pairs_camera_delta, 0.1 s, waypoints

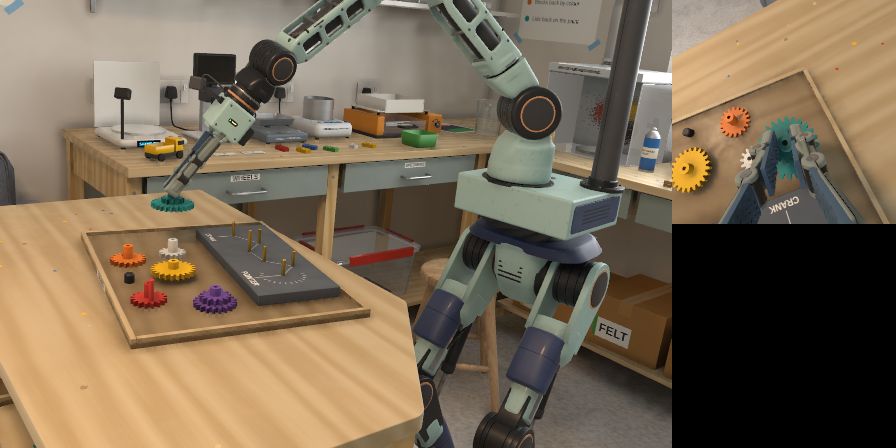R -290 -74 1281, -63 77 4, -31 -30 90, 16. Camera 441, 8 -96 -28

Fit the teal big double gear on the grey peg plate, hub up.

position x=+100 y=+11 z=-7 rotation rx=+0.7 ry=-3.4 rz=-1.7 grip=-16
